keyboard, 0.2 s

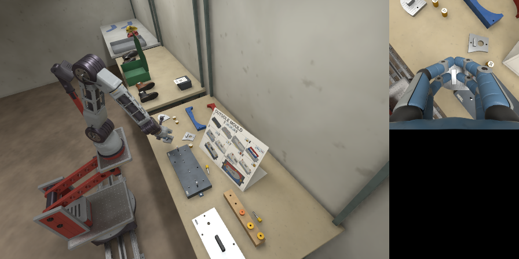R -279 911 909, 17 84 52, 97 -4 -24, 0, tips 18 -5 146, 18 7 146, -18 11 147, -18 -13 147. Base. Camera 1035, -8 69 72, 99 11 0

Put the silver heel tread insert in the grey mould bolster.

> d28 f1 s34 e15
